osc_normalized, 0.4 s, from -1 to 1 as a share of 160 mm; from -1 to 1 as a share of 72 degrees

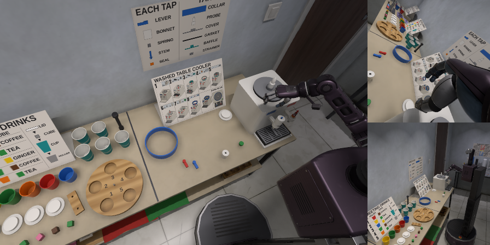R 456 -100 320, 14 23 -96, 31 91 26, 48, tips 13 9 104, 20 70 105, 5 70 105, -9 34 55, -18 33 50. Base. Camera 5 386 988, 52 -11 -85, -16 -99 2

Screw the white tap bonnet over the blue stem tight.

[-0.118, -0.276, -0.086, -0.146, 0.027, 0.329, -0.21, 0.000, 0.000, 0.000, 0.000, 0.000, 0.000, 0.000, 0.000, 0.000, 0.000, 0.000, 0.000, 0.000, 0.000, 0.000, 0.000, 0.000, 0.000]
